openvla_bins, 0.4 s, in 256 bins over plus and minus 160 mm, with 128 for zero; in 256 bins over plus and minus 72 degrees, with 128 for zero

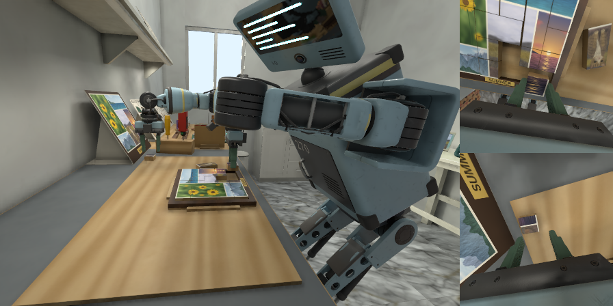R -349 -19 928, -3 97 24, 99 1 11, 51. L 9 36 765, -4 97 24, -12 -24 96, 38. Base. Camera 291, 4 -97 -25

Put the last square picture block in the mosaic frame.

121 127 133 128 132 128 119 127 127 137 128 127 128 71 128 128 128
